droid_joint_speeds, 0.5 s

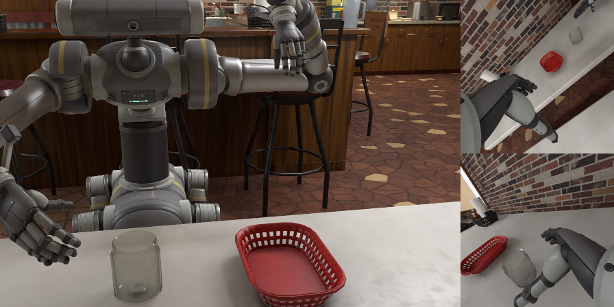R joints 118 31 -52 64 102 -56 24, 901 -86 872, -20 81 -55, 98 21 -5, 81, tips 13 -23 96, 18 103 96, 3 103 97, -11 103 94, -24 99 77. L joints 25 82 88 135 106 -111 40, 480 356 1036, 0 0 -100, -100 0 0, 81, tips 13 10 103, 18 -89 104, 3 -89 105, -11 -90 102, -24 -88 86. Torso joints 30. Camera 1521 44 1191, -93 16 -33, 17 99 0

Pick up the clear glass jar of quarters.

[-0.21, -0.21, 0.21, -0.26, 0.24, 0.09, -0.39, 0.00, 0.000, 0.000, 0.000, 0.000, 0.000, 0.000, 0.000, 0.000, 0.000, 0.000, 0.000, 0.000, 0.000, 0.000, 0.000, 0.00, 0.00, 0.00, 0.00, 0.00, 0.00, 0.00, 0.00, 0.000, 0.000, 0.000, 0.000, 0.000, 0.000, 0.000, 0.000, 0.000, 0.000, 0.000, 0.000, 0.000, 0.000, 0.000, 0.000]
